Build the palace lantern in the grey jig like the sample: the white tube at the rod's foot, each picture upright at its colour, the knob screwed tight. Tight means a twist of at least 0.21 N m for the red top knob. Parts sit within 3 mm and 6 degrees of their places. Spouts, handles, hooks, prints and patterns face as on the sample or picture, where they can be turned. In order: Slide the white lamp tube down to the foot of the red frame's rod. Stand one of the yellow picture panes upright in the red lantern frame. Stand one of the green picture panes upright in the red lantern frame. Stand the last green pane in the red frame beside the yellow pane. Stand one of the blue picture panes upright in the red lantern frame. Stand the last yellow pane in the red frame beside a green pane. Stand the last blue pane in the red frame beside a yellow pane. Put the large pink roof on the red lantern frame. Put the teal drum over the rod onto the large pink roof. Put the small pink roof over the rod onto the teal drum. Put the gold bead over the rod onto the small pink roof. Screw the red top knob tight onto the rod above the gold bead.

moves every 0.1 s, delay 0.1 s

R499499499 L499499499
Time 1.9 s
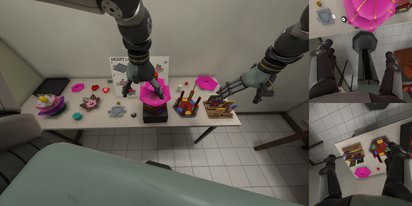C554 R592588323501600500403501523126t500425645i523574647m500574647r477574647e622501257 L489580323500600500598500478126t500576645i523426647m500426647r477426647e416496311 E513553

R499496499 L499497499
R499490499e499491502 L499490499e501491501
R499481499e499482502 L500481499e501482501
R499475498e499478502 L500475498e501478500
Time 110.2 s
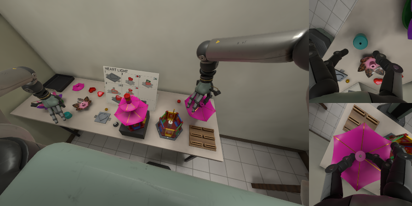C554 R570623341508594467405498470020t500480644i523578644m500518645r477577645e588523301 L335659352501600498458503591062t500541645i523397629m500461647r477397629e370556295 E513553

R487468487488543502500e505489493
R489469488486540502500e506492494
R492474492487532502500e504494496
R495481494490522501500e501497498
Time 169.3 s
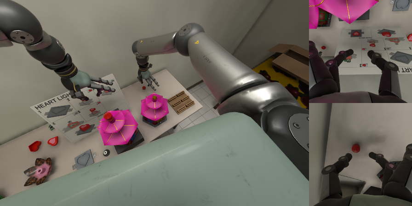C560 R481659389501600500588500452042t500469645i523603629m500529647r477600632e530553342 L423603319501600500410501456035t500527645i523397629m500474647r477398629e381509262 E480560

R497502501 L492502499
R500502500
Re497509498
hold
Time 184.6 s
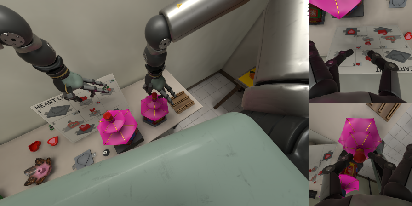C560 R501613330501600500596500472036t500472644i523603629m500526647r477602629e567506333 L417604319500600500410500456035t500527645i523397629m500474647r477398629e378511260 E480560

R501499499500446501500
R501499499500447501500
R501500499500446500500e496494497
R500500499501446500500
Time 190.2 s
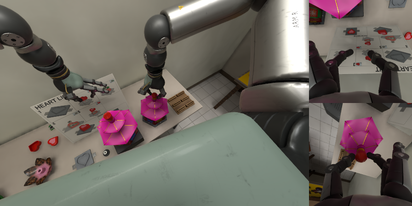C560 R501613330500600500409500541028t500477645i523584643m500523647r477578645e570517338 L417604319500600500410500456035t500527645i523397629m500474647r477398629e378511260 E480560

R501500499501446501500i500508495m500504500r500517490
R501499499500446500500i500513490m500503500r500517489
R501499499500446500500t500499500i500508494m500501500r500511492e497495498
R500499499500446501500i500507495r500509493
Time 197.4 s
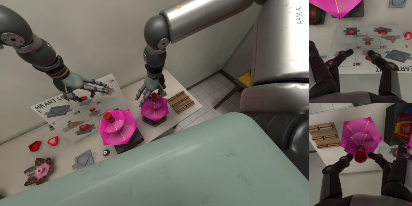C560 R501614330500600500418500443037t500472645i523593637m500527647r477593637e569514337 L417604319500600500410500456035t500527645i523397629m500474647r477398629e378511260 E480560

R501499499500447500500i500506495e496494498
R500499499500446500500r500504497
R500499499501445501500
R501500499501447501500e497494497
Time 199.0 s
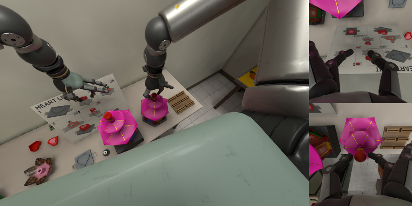C560 R501614330500600500574500567037t500472645i523601630m500527647r477603629e565503332 L417604319500600500410500456035t500527645i523397629m500474647r477398629e378511260 E480560

R501499499500446501500t500501500m500498500
R501499499501446501500t500505500m500495500
R501500499501450500500
R501500499500471500500t500505500m500495500
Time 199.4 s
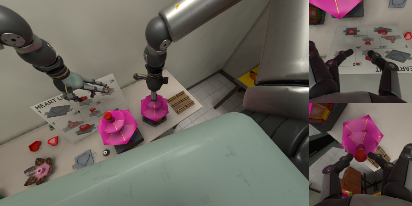C560 R501614330500600500502500600035t500473645i523601630m500525647r477603629e564501330 L417604319500600500410500456035t500527645i523397629m500474647r477398629e378511260 E480560

R500499499500498500500t500505500m500494500
R500499499500525500500t500505500m500499500e500502501
R501499498500545500500t500500501m500498499
R501499498500553500500t500504499i500500499m500491497r500499501
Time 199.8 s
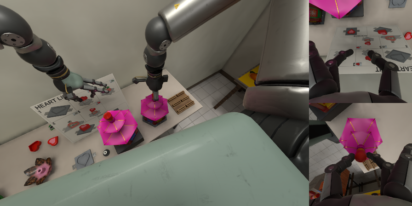C560 R501614330500600500493500600026t500478645i523601630m500522647r477603629e564500330 L417604319500600500410500456035t500527645i523397629m500474647r477398629e378511260 E480560

R501500499500555500500t500509497i500497502m500483494r500496504e501507504
R501500499499555500500t500513495i500494505m500478492r500492507
R501499499499554500500i500494505
R501499499500554499500t500513495i500495504r500493505e500506504
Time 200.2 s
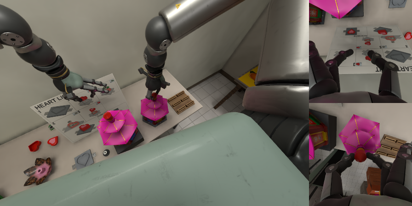C560 R501614330500600500568500573024t500479645i523596635m500520646r477600632e566503332 L417604319500600500410500456035t500527645i523397629m500474647r477398629e378511260 E480560

R500499499500554499500i500496503r500493505
R500499498500554500500r500494504
R501499499500555500500r500493504e502506503
R501499499500555500500i500498501r500493504
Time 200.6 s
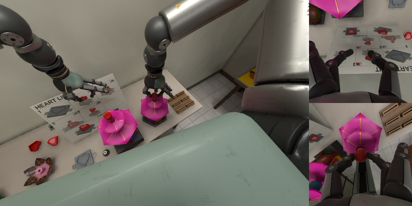C560 R501614330500600500600500500023t500479645i523591639m500520646r477591638e567506333 L417604319500600500410500456035t500527645i523397629m500474647r477398629e378511260 E480560

R501499499500554500500
R501499498499555500500r500494503e501506503
R501499499499555499500i500497501r500494503
R501500499500554499500i500496502
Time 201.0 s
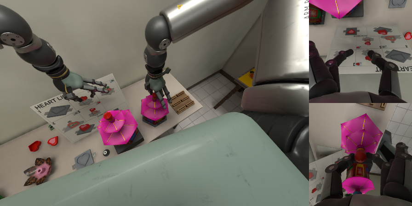C560 R501614330500600500567500426023t500479645i523588640m500520646r477584642e568509335 L417604319500600500410500456035t500527645i523397629m500474647r477398629e378511260 E480560

R501500499500554500500i500495503r500496502e501507503
R501499498500555500500i500494503r500497501
R501499498500554500500
R501500499500554500500e501506503
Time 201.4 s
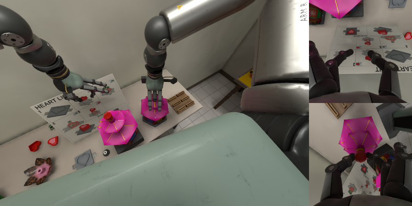C560 R501614330500600500491500400023t500479645i523583643m500520646r477579645e568512336 L417604319500600500410500456035t500527645i523397629m500474647r477398629e378511260 E480560

R501500499499555500500i500497501
R501499498499555500500
R501499498500554499500e499505502
R500500499500554499500
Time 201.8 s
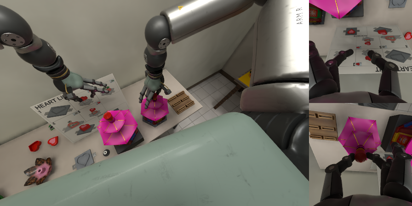C560 R501614330500600500420500440023t500479645i523579645m500520646r477578645e569515337 L417604319500600500410500456035t500527645i523397629m500474647r477398629e378511260 E480560

R500500499500555500500e500505502
R501499498500554500500
R501499498499555500500
R501499498499555500500e500505502
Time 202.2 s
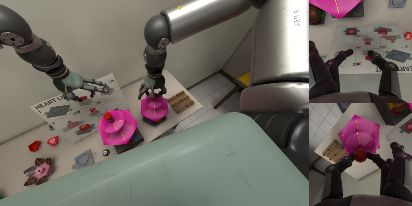C560 R501614330500600501402500518023t500479645i523578645m500520646r477578645e569516338 L417604319500600500410500456035t500527645i523397629m500474647r477398629e378511260 E480560

R501499499500551499500
R500499499500531499500
R500499498500511500500
hold
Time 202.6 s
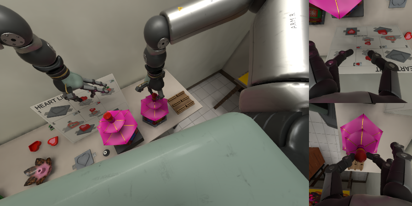C560 R501614330501600500435500576023t500479645i523578645m500520646r477578645e569519339 L417604319500600500410500456035t500527645i523397629m500474647r477398629e378511260 E480560

hold
R501499499500498500500t500510497m500485495
R500499499500496500500t500503499m500495499
R500499499500493500500t500499500m500501500
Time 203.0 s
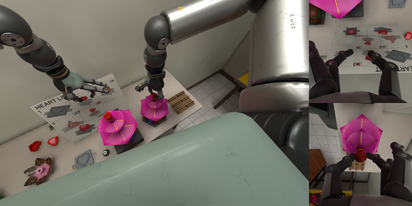C560 R501614330500600500435500576023t500479645i523578645m500520646r477578645e570519339 L417604319500600500410500456035t500527645i523397629m500474647r477398629e378511260 E480560

R500499498500487500500
R501499498500470500500t500499500e499497499
R501499499500454500500t500499500m500500499
R501499499500448500500t500497500m500502500e498494498
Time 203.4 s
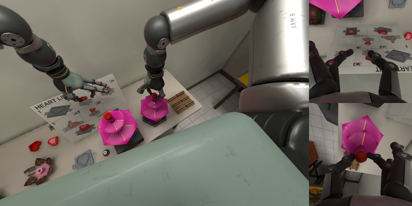C560 R501614330500600500418500557027t500478645i523578645m500523647r477578645e570518338 L417604319500600500410500456035t500527645i523397629m500474647r477398629e378511260 E480560

R501500499500447501500t500494500i500508496m500504500r500508496
R500500499500447501500i500514492m500504500r500514492
R500499499501446500500i500514492m500502500r500514492e498494499
R501499499501447500500i500513491r500513491
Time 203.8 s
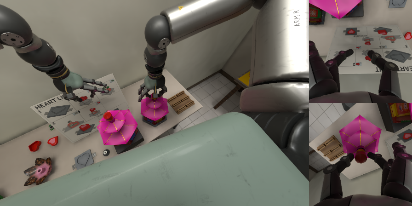C560 R501614330500600500402500480035t500474645i523584642m500526647r477584642e569516338 L417604319500600500410500456035t500527645i523397629m500474647r477398629e378511260 E480560

R501499499500447500500i500511492r500510493e497493497
R500499499500446501500i500509494r500508495
R500499499501446501500i500507495r500505497
R501500499501446500500r500505496e497495499
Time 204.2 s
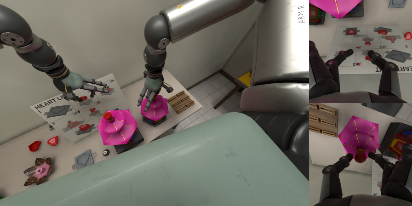C560 R501614330500600500447500415037t500472645i523599632m500527647r477598633e569513336 L417604319500600500410500456035t500527645i523397629m500474647r477398629e378511260 E480560

R501500499500447500500
R500499499500447500500r500503497e498493498
R500499499500447501500r500504497
R500499499500445501500e497493497
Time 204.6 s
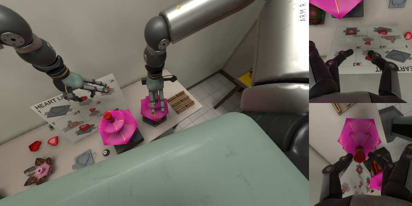C560 R501614330501600500525500403037t500472645i523602629m500527647r477600632e568511335 L417604319500600500410500456035t500527645i523397629m500474647r477398629e378511260 E480560

R501499499501445500500
R501499499501446501500r500501499
R501500499500447501500e498495497
R501499499500447500500
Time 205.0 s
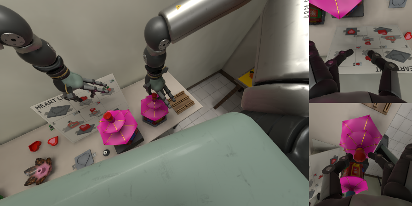C560 R501614330500600500588500453037t500472645i523602629m500527647r477603629e567508334 L417604319500600500410500456035t500527645i523397629m500474647r477398629e378511260 E480560

R500499499501446500500
R500500499501446501500
R500499499500447501500e497494496
R501499499500447500500
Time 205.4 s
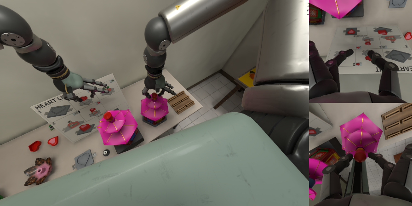C560 R501614330500600500595500532037t500472645i523602629m500527647r477603629e566506333 L417604319500600500410500456035t500527645i523397629m500474647r477398629e378511260 E480560

R501499499500447500500
R501499499500446501500e497494497
R501499500500446501500t500502500m500498500
R501499499501447501500t500505500m500495500
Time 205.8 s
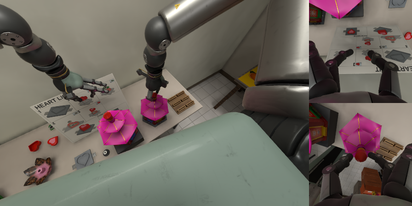C560 R501614330500600500541500591037t500472645i523602629m500527647r477603629e565502331 L417604319500600500410500456035t500527645i523397629m500474647r477398629e378511260 E480560

R501500499501450500500m500495500e495494496
R500500499500468500500t500505500m500495500
R500499499t500505500m500494500
Rt500505500m500499500
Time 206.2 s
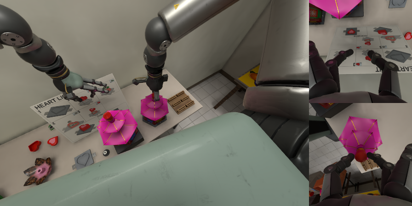C560 R501614330500600500476500597029t500476645i523602629m500523647r477603629e563499329 L417604319500600500410500456035t500527645i523397629m500474647r477398629e378511260 E480560

R501499499500500500500t500505500
Rt500505498m500489496r500499501
Rt500516494i500497502m500471488r500495504
Rt500525487i500494505m500458476r500494505
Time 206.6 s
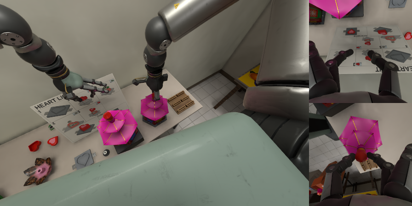C560 R501614330500600500474500597025t500479645i523602630m500522647r477603629e563499329 L417604319500600500410500456035t500527645i523397629m500474647r477398629e378511260 E480560

Rt500528486i500493505m500456474r500494505
R501499498500504500500t500529485i500494505r500494505
R500499498500522500500i500494505r500494505
R500499498500541500500t500528486i500493504r500493505
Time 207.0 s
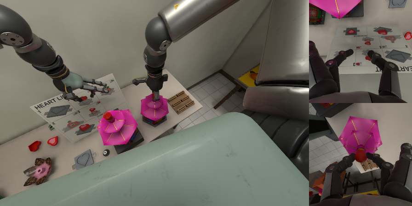C560 R501614330500600500481500598022t500480644i523595635m500520646r477596635e563500329 L417604319500600500410500456035t500527645i523397629m500474647r477398629e378511260 E480560

R500498499500549500500i500493505r500493505e502505504
R500498499499551500500
R500499499499552500500i500493504r500495503
R500499499500552500500i500495503e501506504
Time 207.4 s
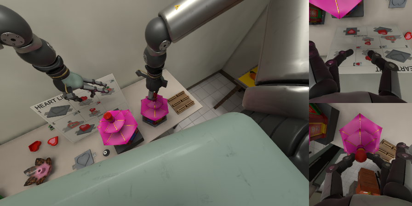C560 R501614330500600500552500585022t500480644i523589640m500520646r477589640e564502331 L417604319500600500410500456035t500527645i523397629m500474647r477398629e378511260 E480560

R500498500500552499500
R500499499499552500500i500497501r500497501
R500499499499552500500e504507503
R501498499500551500500i500498501r500496502
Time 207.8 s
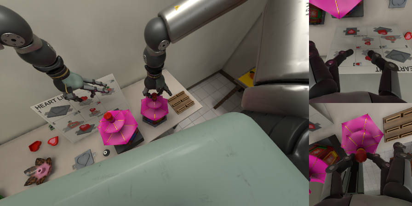C560 R501614330500600500597500523022t500480644i523583643m500520646r477584642e565506333 L417604319500600500410500456035t500527645i523397629m500474647r477398629e378511260 E480560

R501499499500552500500i500496501r500495502
R501499499500552500500e503506504
R501499500500552500500
R501499499500551500500
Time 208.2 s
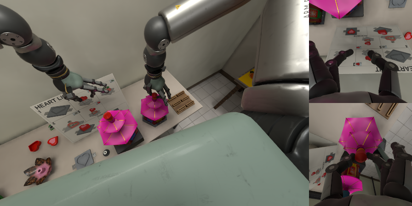C560 R501614330500600500585500448022t500480644i523578644m500520646r477579644e566508334 L417604319500600500410500456035t500527645i523397629m500474647r477398629e378511260 E480560

R502499499500553500500e502506503
R502499499500552500500
R502499499500551500500
R501499499500552500500e501506502
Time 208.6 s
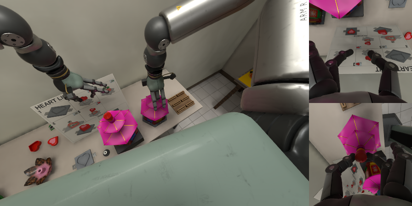C560 R501614330500600500523500403022t500480644i523578644m500520646r477579645e568511336 L417604319500600500410500456035t500527645i523397629m500474647r477398629e378511260 E480560

R501499499500552500500
R502499498500552500500
R502499498499552500500e501505502
R501499498499548499500
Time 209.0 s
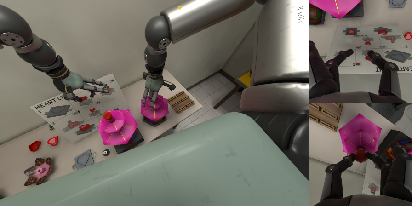C560 R501614330500600500448500415022t500481644i523578644m500520646r477579645e569514337 L417604319500600500410500456035t500527645i523397629m500474647r477398629e378511260 E480560

R501499499500530499500
hold
hold
hold
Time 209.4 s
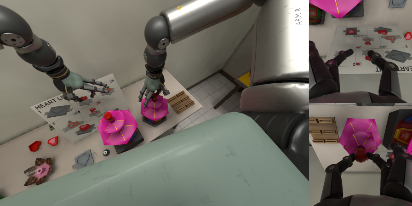C560 R501614330500600500421500439022t500481644i523578644m500520646r477579645e569515337 L417604319500600500410500456035t500527645i523397629m500474647r477398629e378511260 E480560

R501499498500517500500
R501499498500534500500
R501499499500540500500e500503501
R501499499500541499500
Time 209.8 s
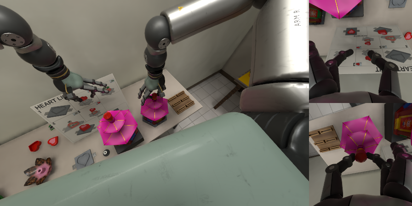C560 R501614330500600500405500467022t500481644i523578644m500520646r477579645e569516338 L417604319500600500410500456035t500527645i523397629m500474647r477398629e378511260 E480560

R500499498500541499500
R500499498500538500500
R501499498500524500500e499501500
hold
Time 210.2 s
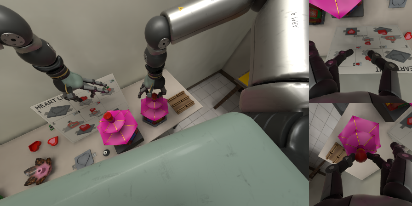C560 R501614330500600500403500523022t500481644i523578644m500520646r477579645e570518338 L417604319500600500410500456035t500527645i523397629m500474647r477398629e378511260 E480560

hold
hold
R500499499500512500500
R500499499500521499500
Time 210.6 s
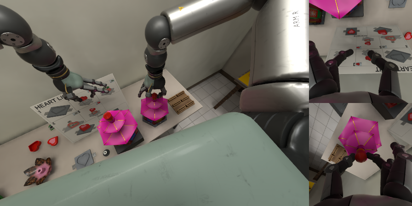C560 R501614330500600500404500528022t500480644i523578644m500520646r477579645e570517338 L417604319500600500410500456035t500527645i523397629m500474647r477398629e378511260 E480560

R501499498500515499500
R501499498
R501499499500502500500
hold
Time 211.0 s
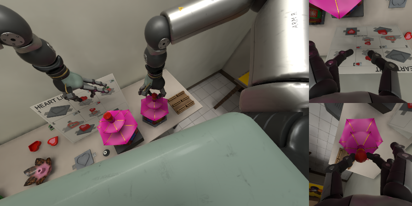C560 R501614330500600500410500544022t500480644i523578644m500520646r477579645e570518338 L417604319500600500410500456035t500527645i523397629m500474647r477398629e378511260 E480560

Rt500522490i500500501m500466483r500499500
R501499498500500499500t500508497i500500501m500487496r500499500
R501499498500499499500t500499500i500499500m500500501r500501500
R500499499500498500500i500499500m500501500r500501500
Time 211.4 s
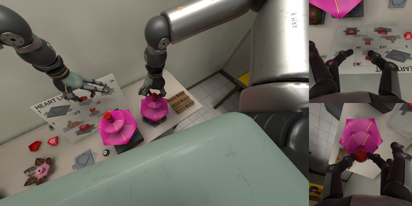C560 R501614330500600500410500543023t500480644i523578645m500521647r477578645e570518338 L417604319500600500410500456035t500527645i523397629m500474647r477398629e378511260 E480560

R500499499500498500500t500499500
Rt500499500
R501499498500498500500t500497500i500504498m500501499r500503499
Rt500492500i500511495m500505499r500510495
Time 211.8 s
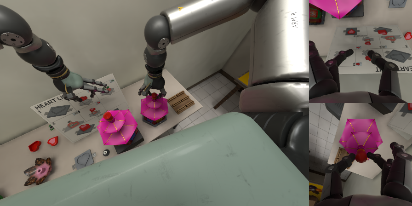C560 R501614330500600500409500541027t500478644i523577645m500523647r477579645e570518338 L417604319500600500410500456035t500527645i523397629m500474647r477398629e378511260 E480560

Rt500489500i500514492m500509499r500515491
Rt500491500i500514492r500516490
Ri500513491m500505500r500513491
Ri500510493m500501500r500509493
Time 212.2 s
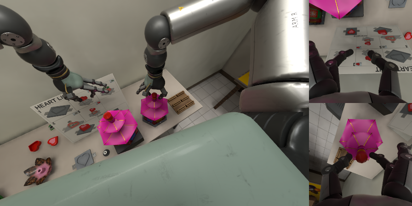C560 R501614330500600500408500540044t500469645i523592637m500531646r477595636e570518338 L417604319500600500410500456035t500527645i523397629m500474647r477398629e378511260 E480560

R500498500i500508493r500505495
R500491500i500505496r500504496
R501481499t500497500i500504497m500502500r500503498e501483492
R503470500t500494500m500506500e506476488
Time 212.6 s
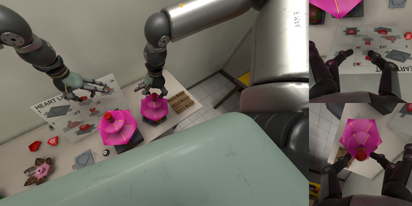C560 R501612330500600500408500540046t500467645i523601630m500531646r477598633e570517338 L417604319500600500410500456035t500527645i523397629m500474647r477398629e378511260 E480560

R508462503t500491500m500509500r500504496e511472483
R519464510t500490500m500510500e522475480
R530472516r500502498e530484480
R536481520t500495500e532488480
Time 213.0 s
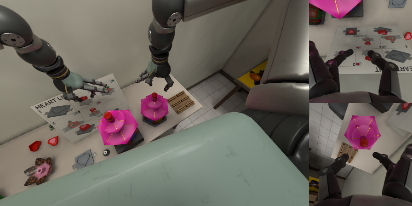C560 R507597333500600500408500540063t500459645i523603629m500540646r477602630e577506331 L417604319500600500410500456035t500527645i523397629m500474647r477398629e378511261 E480560

R539488522e530494482
R538493522501500499500
R535496519
R525500513
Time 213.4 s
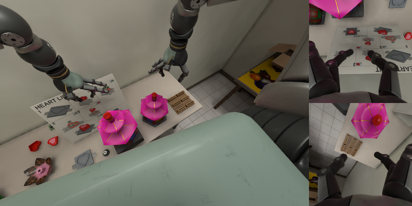C560 R523592343500600500408500540069t500456645i523603629m500542646r477603629e591503323 L417604319500600500410500456035t500527645i523397629m500474647r477398629e378511260 E480560

R516502508
R508502504
hold
hold
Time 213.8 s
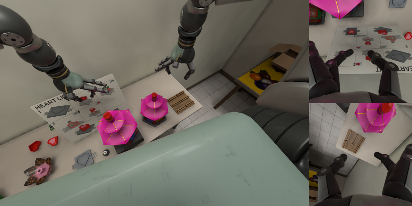C560 R530593346500600500408500540069t500456645i523603629m500542646r477603629e597506321 L417604319500600500410500456035t500527645i523397629m500474647r477398629e378511260 E480560

hold
hold
hold
R500499498
